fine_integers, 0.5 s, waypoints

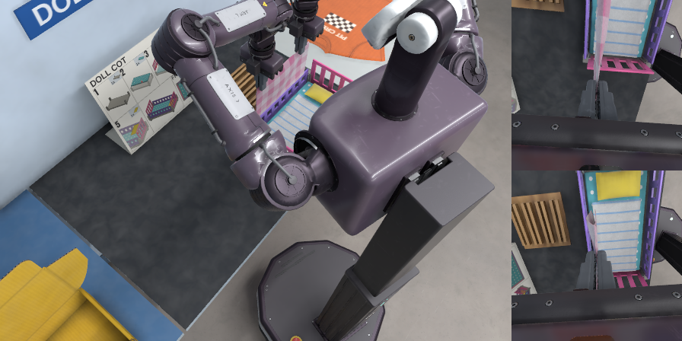R 515 -181 308, 0 1 -100, -96 -29 0, 2. L 462 -3 310, -1 1 -100, -96 -29 1, 3. Base. Camera -198 466 1203, 42 -29 -86, -56 -83 0
51499,-18138,30823,-25186,18711,82,239,46165,-323,30981,25211,-18722,-175,283,0,0,0

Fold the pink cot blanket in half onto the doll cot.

51782,-18715,30728,-25141,18879,58,506,46420,-902,30808,25243,-18630,-21,572,-12,14,1
